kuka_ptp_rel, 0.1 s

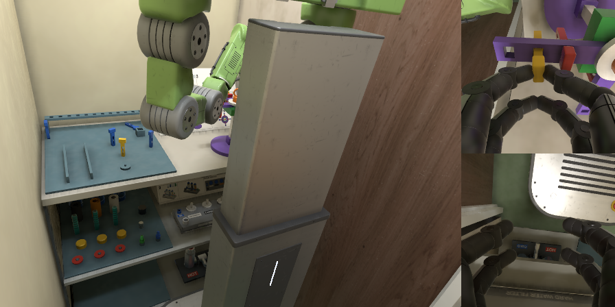R joints -4 -12 -11 85 155 88 58, 215 -186 610, -21 0 -98, -17 99 3, 50, tips 18 -33 147, 18 33 147, -18 33 147, -18 -33 147. L joints -50 -3 72 58 139 141 1, 359 -220 1089, 1 -36 -93, 100 0 2, 5, tips 19 10 146, 18 -11 146, -18 -5 145, -18 4 145. Torso joints 779. Base. Camera -535 403 1469, 74 -46 -49, -46 -88 13

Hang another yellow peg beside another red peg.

R: GRIP(50.2)
L: PTP_REL {A1 -0.01, A2 -0.08, A3 -0.72, A4 0.39, A5 0.54, A6 -0.79, A7 0.48}
L: GRIP(0.0)
